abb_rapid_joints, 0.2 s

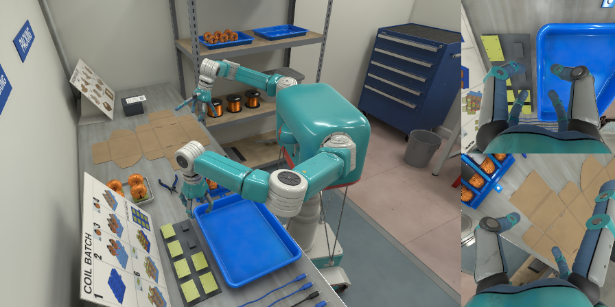R joints 89 61 -51 108 -93 95 -39, 502 -195 1007, 36 10 -93, 27 -96 0, 75, tips 0 -44 123, 96 0 108, 0 44 123, -96 0 108. L joints 91 62 -73 86 -81 93 -76, 534 287 914, 0 0 -100, -49 -87 0, 55, tips 0 34 123, 34 0 123, 0 -34 124, -35 0 123. Torso joints 322. Base. Camera 510 957 1604, -11 -81 -58, -99 15 -2
T_ROB_R: MoveAbsJ [88.9,60.5,-50.7,108.5,-93.4,95.5,-39.0], vmax, fine, tool0;
T_ROB_R: g_MoveTo 75.4;
T_ROB_R: Set_thumb [0.0,-44.3,123.1];
T_ROB_R: Set_index [96.4,0.0,108.3];
T_ROB_R: Set_middle [0.0,44.5,123.1];
T_ROB_R: Set_ring [-96.2,0.0,108.4];
T_ROB_L: MoveAbsJ [91.3,62.1,-72.8,85.8,-80.6,93.0,-75.6], vmax, fine, tool0;
T_ROB_L: g_MoveTo 55.0;
T_ROB_L: Set_thumb [0.0,34.0,123.4];
T_ROB_L: Set_index [34.3,0.0,123.3];
T_ROB_L: Set_middle [0.0,-34.4,123.5];
T_ROB_L: Set_ring [-34.5,0.0,123.4];
Set_torso [321.8];
Set_base [0.0,0.0,0.0];

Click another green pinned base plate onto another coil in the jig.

T_ROB_R: g_MoveTo 75.8;
T_ROB_R: Set_thumb [0.0,-44.5,123.1];
T_ROB_R: Set_index [96.3,0.0,108.4];
T_ROB_R: Set_middle [0.0,44.4,123.2];
T_ROB_R: Set_ring [-95.8,0.0,107.7];
T_ROB_L: MoveAbsJ [88.3,66.6,-72.6,83.5,-81.3,92.3,-83.4], vmax, fine, tool0;
T_ROB_L: g_MoveTo 55.3;
T_ROB_L: Set_thumb [0.0,34.2,123.7];
T_ROB_L: Set_index [34.2,0.0,123.6];
T_ROB_L: Set_middle [0.0,-34.3,123.6];
T_ROB_L: Set_ring [-34.3,0.0,123.4];
